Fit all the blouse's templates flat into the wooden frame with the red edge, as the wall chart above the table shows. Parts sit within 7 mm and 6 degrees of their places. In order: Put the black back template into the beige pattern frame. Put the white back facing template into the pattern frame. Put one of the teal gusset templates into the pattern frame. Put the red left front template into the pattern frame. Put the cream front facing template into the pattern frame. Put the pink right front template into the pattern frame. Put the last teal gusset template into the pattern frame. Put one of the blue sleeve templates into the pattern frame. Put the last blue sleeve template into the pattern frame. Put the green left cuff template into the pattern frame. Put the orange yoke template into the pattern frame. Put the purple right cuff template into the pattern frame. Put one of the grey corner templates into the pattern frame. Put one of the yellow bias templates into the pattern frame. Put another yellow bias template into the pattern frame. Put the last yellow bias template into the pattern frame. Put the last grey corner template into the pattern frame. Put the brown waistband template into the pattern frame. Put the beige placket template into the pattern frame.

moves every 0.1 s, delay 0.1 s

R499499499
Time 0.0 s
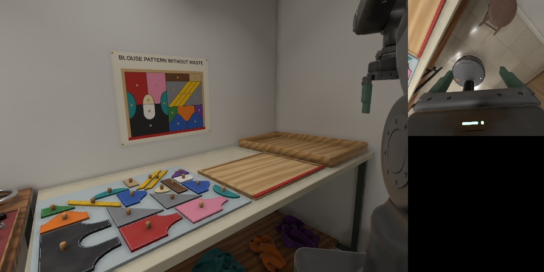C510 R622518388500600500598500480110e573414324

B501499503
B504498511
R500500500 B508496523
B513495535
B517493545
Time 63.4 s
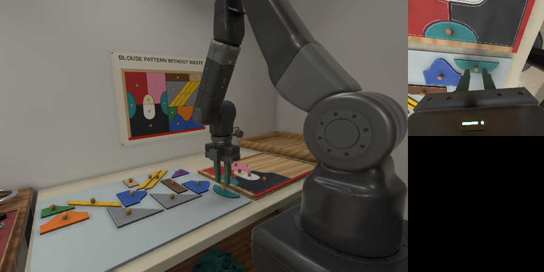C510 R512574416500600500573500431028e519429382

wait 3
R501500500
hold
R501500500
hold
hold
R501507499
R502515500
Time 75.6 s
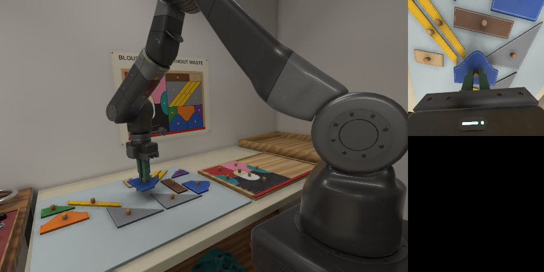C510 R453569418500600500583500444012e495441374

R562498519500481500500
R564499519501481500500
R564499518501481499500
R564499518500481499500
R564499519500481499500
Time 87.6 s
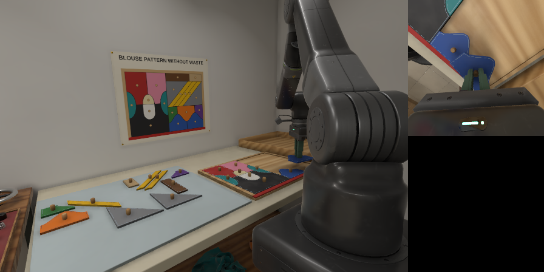C510 R601570467499600499498501600012e574443412

R518511506501493499500
R509509502501497500500
hold
hold
hold
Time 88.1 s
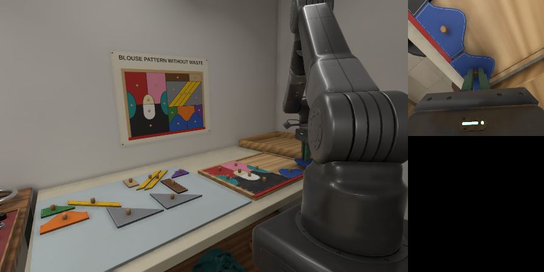C510 R606574469500600500491500600012e577446414

hold
hold
R498499499
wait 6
R500504499
R499510499500499500500
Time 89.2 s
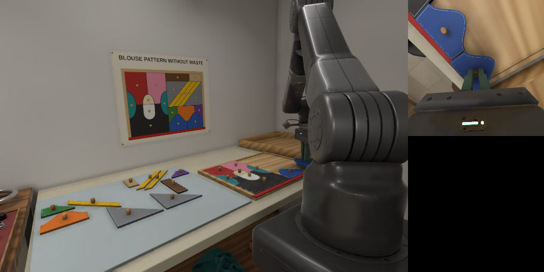C510 R605575469499600500491500600012e577446415

R499512499
R500510499
R501506498
R501502498
hold
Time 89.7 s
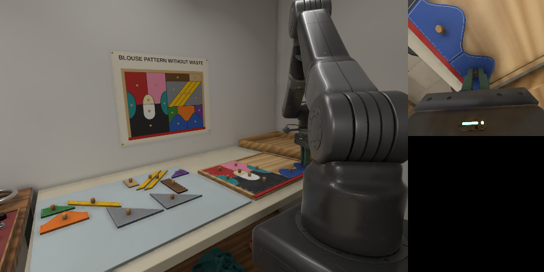C510 R606580469499600500490500600012e578449417

hold
R500499499500500500516
hold
hold
hold
hold
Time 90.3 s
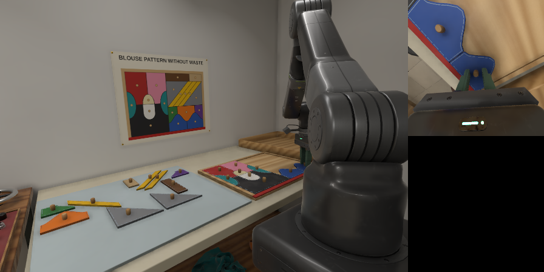C510 R606580469499600500491500600028e578449417

hold
R500494499
R500484499
R494479497
R485482493
R473487489500499500500
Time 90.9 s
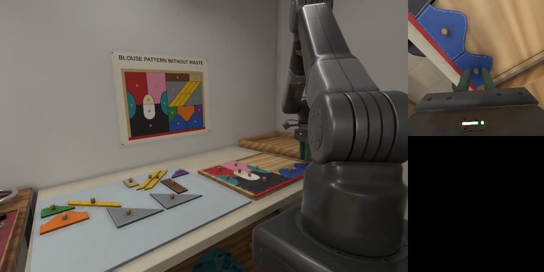C510 R603573468499600500491500600028e576444413

R461491485500498500500
R450494482500497500500
R441497478500497500500
R436499476500497500500
R435499475500497500500
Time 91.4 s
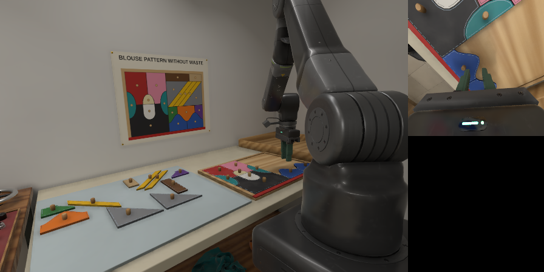C510 R575571459500600500486500599028e559437407

R435499476500497500500
R435500476500497501500
R435499476500497501500
R435499475500497501500
R434499475500497501500
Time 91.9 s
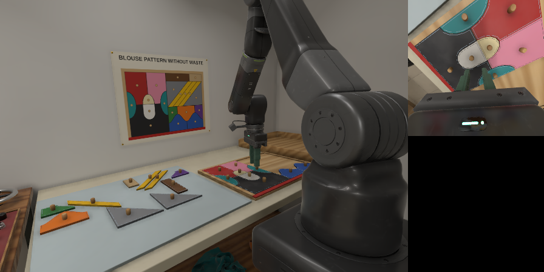C510 R540570447500600500480500598028e538433399

R434499476499497501500
R435499476499497500500
R435500476500497500500
R435500476500497501500
R435499476500497501500
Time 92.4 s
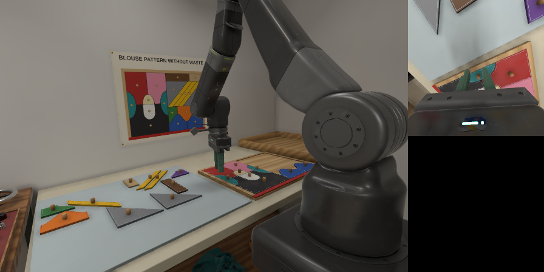C510 R504571435501600500474500597028e519433389

R434499477500497501500
R434500476500497501500
R435500477499497501500
R435499477499496501500
R435500477500496501500
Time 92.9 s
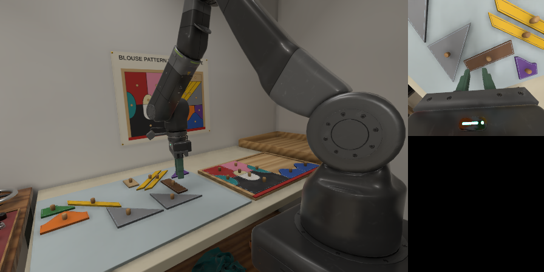C510 R468570424500600500469500595028e501438379

R435499476500497501500
R435499476500497500500
R435499477500497500500
R435500477500497501500
R436500477499497501500
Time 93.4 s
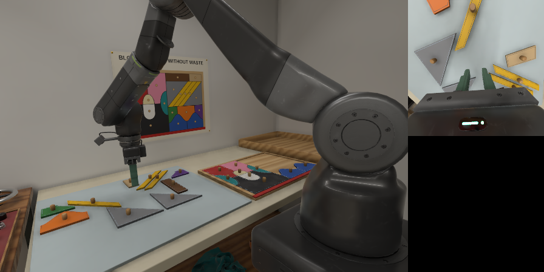C510 R432571412501600500463500593028e485448370

R437499477499497501500
R436499477500497501500
R438499477500497501500
R441499478500497501500
R448501481500497501500
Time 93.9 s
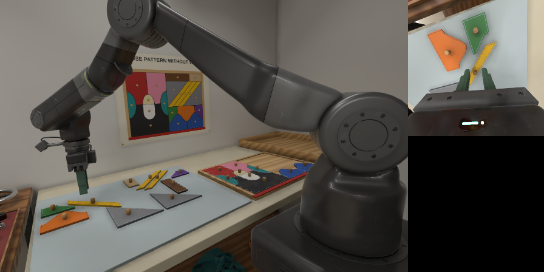C510 R397570401501600500458500591028e469467363

R458505485
R471507489500499501500
R482508493500499501500
R491505497
R497502499
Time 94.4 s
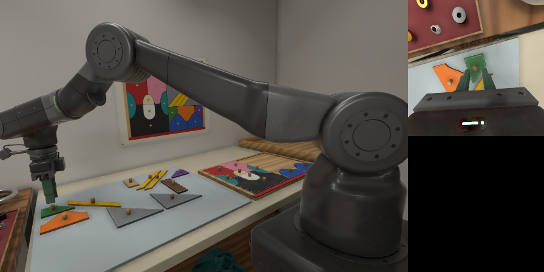C510 R382574396500600500456500590028e461482360

hold
hold
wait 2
R502499500
R503498500
R503498501
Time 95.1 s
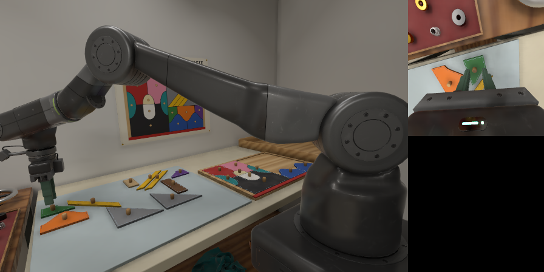C510 R382574396500600500456500590028e461482360

hold
hold
R501499499
R502503499
R503511498
R503514498
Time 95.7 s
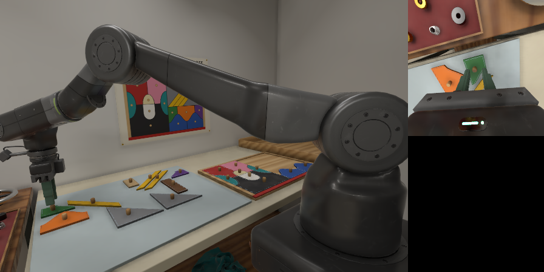C510 R383577396500600500456500590028e461482360

R502512498
R502507499
hold
hold
hold
R501499500500499500472
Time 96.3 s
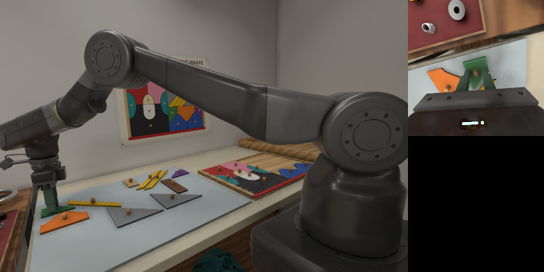C510 R383580396500600500456500590028e460484360

hold
R501499500500500500500
hold
hold
hold
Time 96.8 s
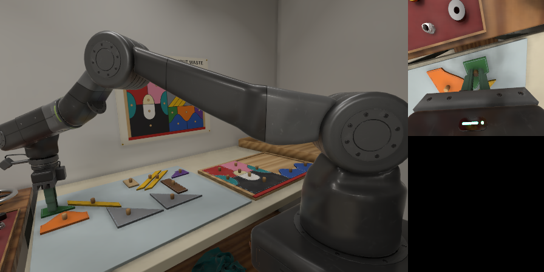C510 R383580396500600500455500589012e460484360

R501492500
R501481500
R507475501500501500500
R516478505500504500500
R527483510500507500500
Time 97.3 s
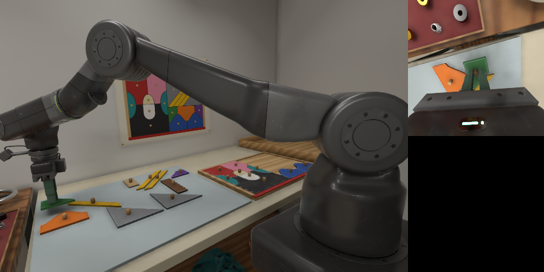C510 R386572396500600500458500591012e463477360

R537487515500509500500
R547491519500511500500
R556496521500514500500
R562498523500515500500
R563498524500515499500
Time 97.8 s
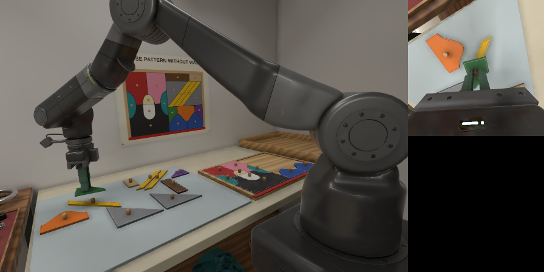C510 R412569406499600500479500598012e476456366

R563499524500515499500
R562499524500516499500
R562499524500516500500
R563499524500515500500
R563499524500515499500
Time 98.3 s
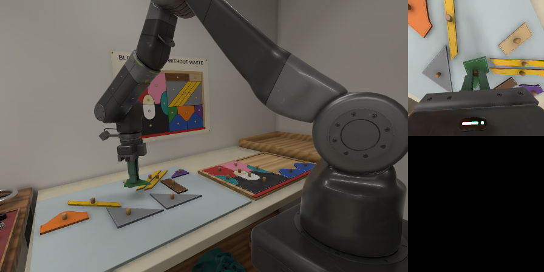C510 R446569418499600500508500600012e492443374

R562499525500516499500
R562499525501515500500
R563499524501515500500
R563499524500515499500
R562499524500516499500
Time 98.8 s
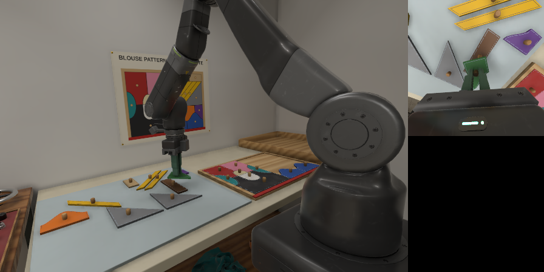C510 R480569430500600500536500593012e508436383

R562499524500516499500
R562499524500515500500
R562500524500515500500
R562500524501515499500
R562499524501515499500
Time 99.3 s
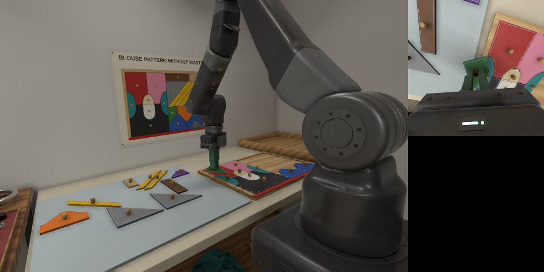C510 R513569443499600500561501579012e525433393

R562499524500515499500
R562499525500516499500
R561499525501516499500
R560499524501515500500
R557500522500514500500
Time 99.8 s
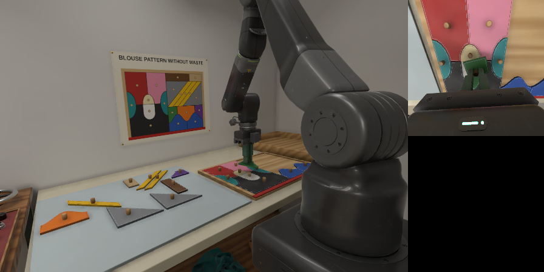C510 R550569456499600500583501556012e544434402

R551502520500512499500
R541507516500510499500
R529510511500508499500
R518511507501505499500
R509508503501502500500
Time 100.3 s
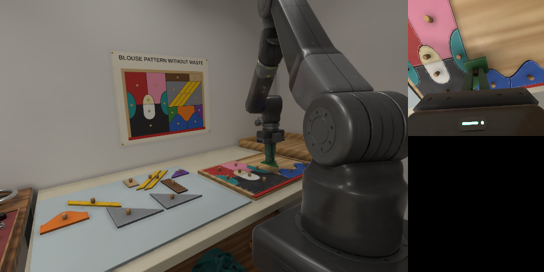C510 R567573462500600500590500543012e555439409

R503504500
hold
hold
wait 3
R498499498
hold
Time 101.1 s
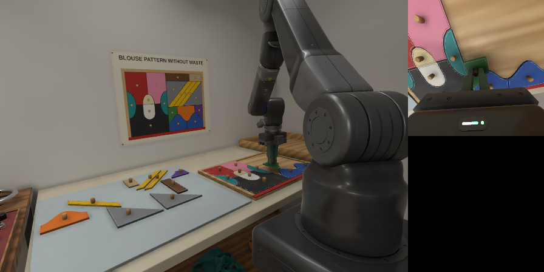C510 R568574463500600500590500543012e555440410

hold
hold
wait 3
R500505498
R500510498
R501512498
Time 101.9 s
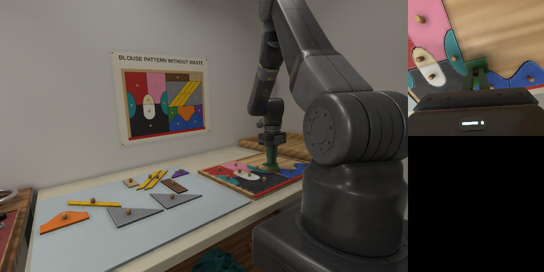C510 R568576462500600500590500543012e555441412

R501511498
R501507495
R502502491
hold
R501499497
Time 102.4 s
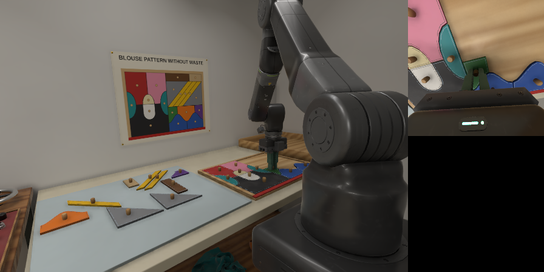C510 R568580460500600500590500543012e555443413

hold
hold
R500499499500500500516
hold
hold
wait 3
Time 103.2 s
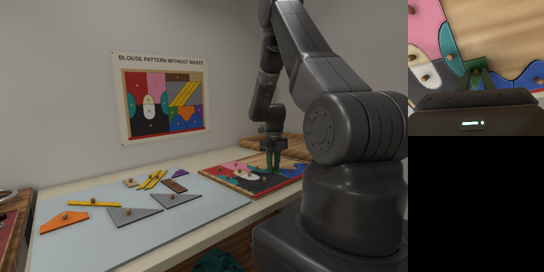C510 R568580460500600500590500543028e555443413

R500494498
R500484498
R495478496500499500500
R486481492500497500500
R474487487500494500500
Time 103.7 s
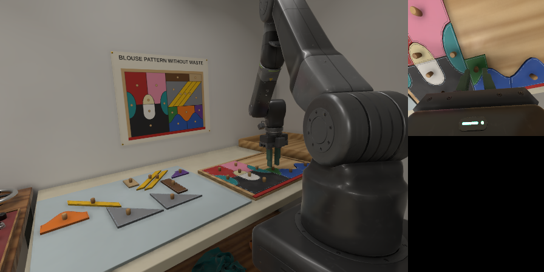C510 R567574459500600500590500544028e554438408

R464491481500491500500
R454494476500488500500
R445497472500487500500
R440499469500486500500
R440499468500485500500
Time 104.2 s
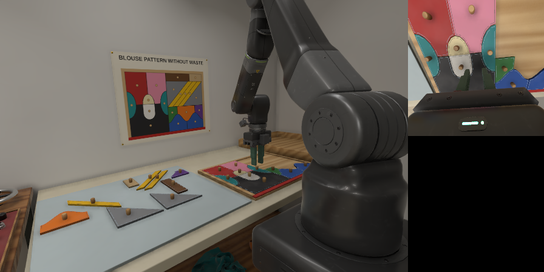C510 R543570449500600500580500561028e539433399

R440499469500485501500
R439499469500485501500
R439500469500485501500
R440500469500485501500
R440499469499485500500
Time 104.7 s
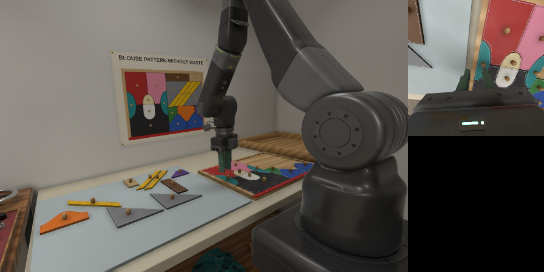C510 R510570433500600500560500580028e520432387

R439499469499485500500
R439500469500485501500
R440500470500485501500
R440499470499485501500
R439499470499485501500
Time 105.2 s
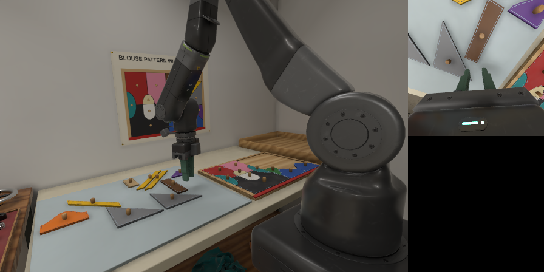C510 R477570418501600500535499594028e503435375

R440500469500485501500
R440500469500486501500
R440500470500486500500
R440499471499485500500
R440499470499485501500
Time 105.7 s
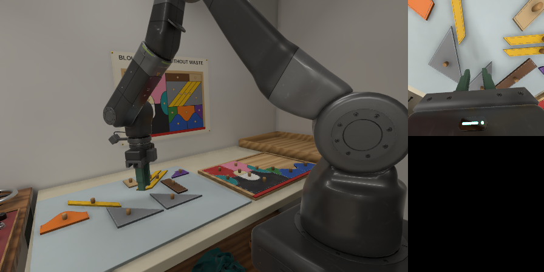C510 R443571402501600500508500600028e488442364

R441499470500485501500
R442499470500485501500
R445499472500486501500
R452501476500488501500
R462505480499491501500
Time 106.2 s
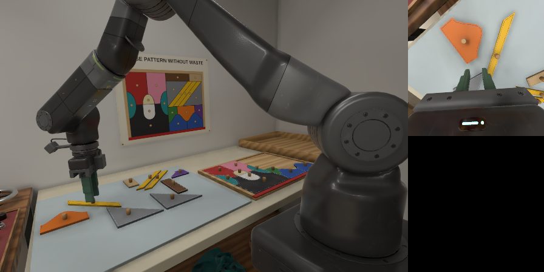C510 R411571388501600500481500598028e474455355

R473507486499493501500
R483508491500496501500
R491505495500498501500
R497502498500499500500
hold
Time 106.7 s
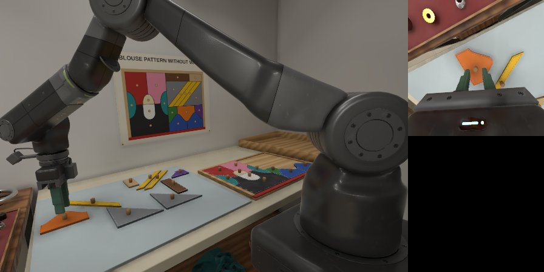C510 R399574382500600500472500596028e469462353

hold
R502499500
hold
hold
R503499501
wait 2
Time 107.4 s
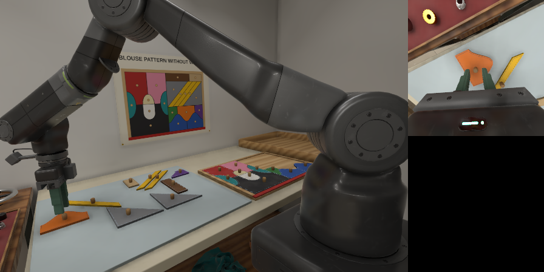C510 R400574383501600500472500596028e469462353

hold
R503506500
R505514500
R504514500
R502509500
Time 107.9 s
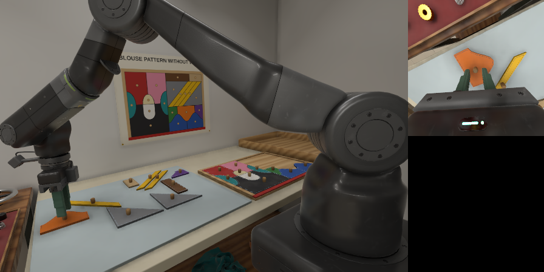C510 R401578383501600500472500596028e468463353

R501504499
hold
hold
hold
R501499500500500501472
hold
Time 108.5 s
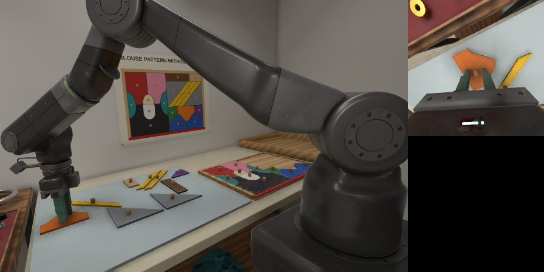C510 R401580382500600500472500596028e468464353

hold
hold
hold
hold
R501492500
R501481500
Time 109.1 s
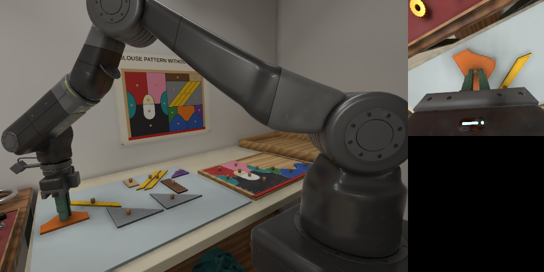C510 R401579383500600500472500596011e468463353

R506475502500502500500
R515478507500506500500
R525483513500512500500
R535487518500517499500
R544492522500521499500
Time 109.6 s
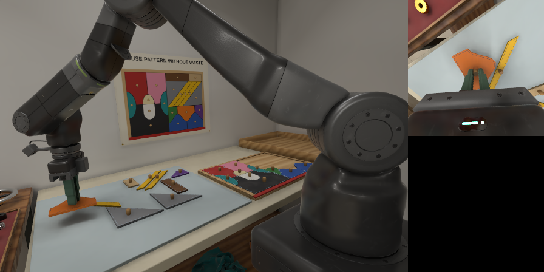C510 R411569387500600500488500599011e476453355

R552496527500525500500
R557498529500528500500
R558499530500529500500
R558499530500528499500
R558499530500528499500
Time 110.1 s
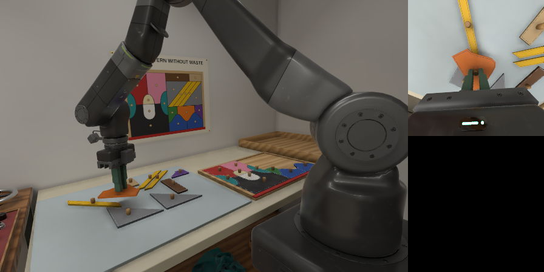C510 R444569404500600499543501590011e490441364

R558499530501529500500
R558499530501529500500
R558499530500528500500
R558499530500528500500
R558499530500528499500
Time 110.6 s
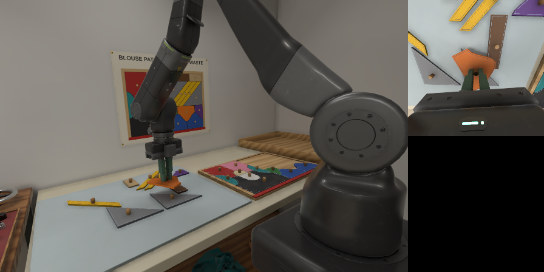C510 R472569418499600500580501560011e504434375

R558499530500528499500
R558499530500528499500
R558499530501529500500
R558500530501529500500
R557500530500528499500
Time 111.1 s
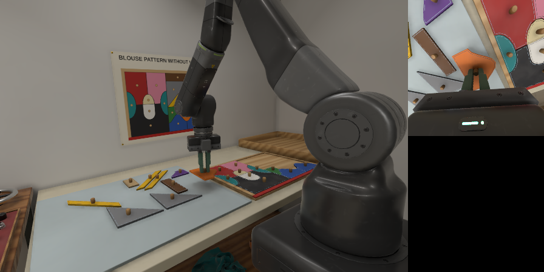C510 R504569433499600500600501510011e520431387

R557499530500528499500
R557499530500528499500
R558499530501528499500
R558500530501528499500
R557500530500529500500
